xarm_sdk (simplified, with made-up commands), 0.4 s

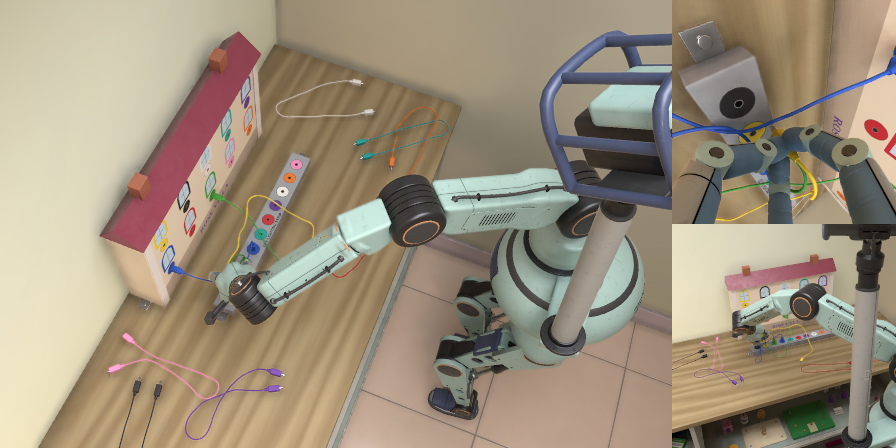R 612 312 871, 48 -42 -77, 54 -56 63, 1, tips 0 -4 142, 10 1 145, -12 2 145. Base. Camera 181 937 2420, 15 -47 -87, -93 -37 4
arm.set_servo_cartesian([612.1, 312.2, 870.8, 140.8, -2.4, 45.9])
arm.set_gripper_position(6)
arm.move_thumb(0.0, -3.8, 141.9)
arm.move_index(9.6, 1.1, 145.0)
arm.move_middle(-11.9, 2.1, 144.7)
base.move(0.0, 0.0, 0.0)

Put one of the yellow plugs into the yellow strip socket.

arm.set_servo_cartesian([602.1, 303.5, 870.5, 140.9, -2.3, 45.8])
arm.set_gripper_position(157)
arm.move_thumb(0.0, 12.8, 129.5)
arm.move_index(-22.6, -13.0, 117.7)
arm.move_middle(20.2, -11.5, 119.4)
base.move(0.2, 0.1, 0.0)
